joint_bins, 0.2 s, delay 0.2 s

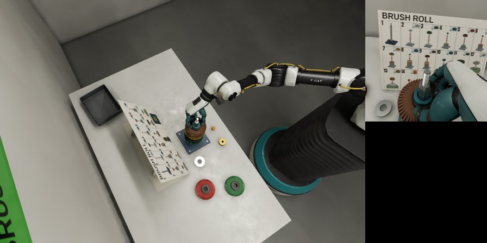R joints 33 63 73 66 -64 31, 538 -623 205, 30 40 -87, 79 -61 -1, 23, tips 16 20 124, 16 72 125, 6 43 71, -10 40 63, -21 39 57. Torso joints 287. Base. Camera 864 -458 1145, -29 -22 -93, -64 76 2

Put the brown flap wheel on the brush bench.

131 129 128 128 124 128 23 128 125 129 127 132 129 128 128 126 128 128 127 128 128 127 128 128 128 128
